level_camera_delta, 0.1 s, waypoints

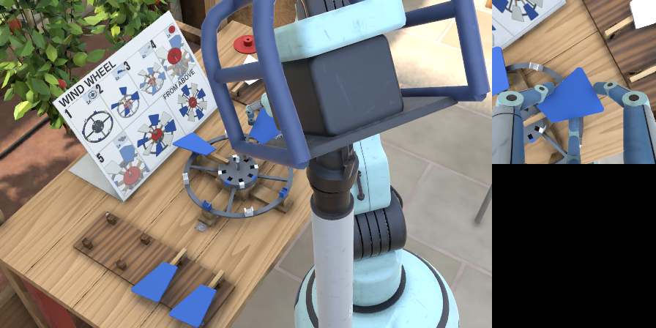R 35 1063 1064, -28 94 21, 96 29 -3, 69, tips 0 -43 146, 36 20 146, -38 21 146. Base. Camera 1157, -2 75 66, 100 2 0

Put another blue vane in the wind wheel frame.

R500502498500500500486t500504499i496497499m505496499 B501500500
